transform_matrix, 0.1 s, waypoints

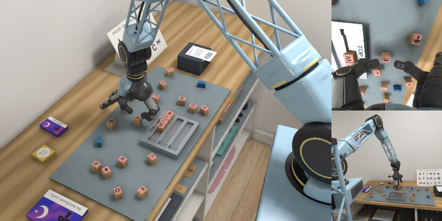R 646 -309 56, 3 -1 -100, 99 -10 3, 35, tips 0 -30 158, 30 124 157, 0 28 160, -30 124 157. Base. Camera 199 599 996, 26 -69 -67, -94 -35 0
matrix: 0.103 0.994 0.029 0.646 0.995 -0.103 -0.011 -0.309 -0.008 0.030 -1.000 0.056; gripper: 0.035; thumb: 0.000 -0.030 0.158; index: 0.030 0.124 0.157; middle: 0.000 0.028 0.160; ring: -0.030 0.124 0.157
base: 0.000 0.000 0.000

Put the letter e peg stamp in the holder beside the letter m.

matrix: 0.103 0.994 0.030 0.647 0.995 -0.103 -0.011 -0.311 -0.008 0.031 -0.999 0.049; gripper: 0.031; thumb: 0.000 -0.027 0.158; index: 0.030 0.125 0.158; middle: 0.000 0.025 0.160; ring: -0.030 0.124 0.158
